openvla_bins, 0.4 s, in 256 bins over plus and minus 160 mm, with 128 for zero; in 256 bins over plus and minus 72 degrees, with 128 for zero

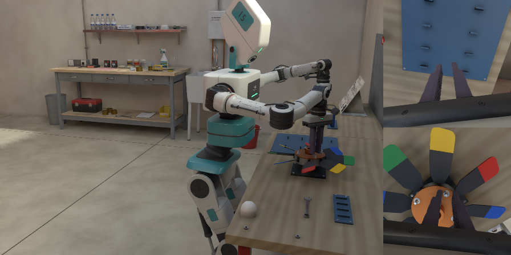R 543 103 1671, 1 96 26, -91 12 -41, 22. L 701 -80 2066, 1 97 26, 3 -26 97, 22. Base. Camera 651, -1 -97 -26

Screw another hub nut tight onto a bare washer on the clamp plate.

102 138 60 127 93 118 49 128 128 128 128 128 128 44 128 128 128
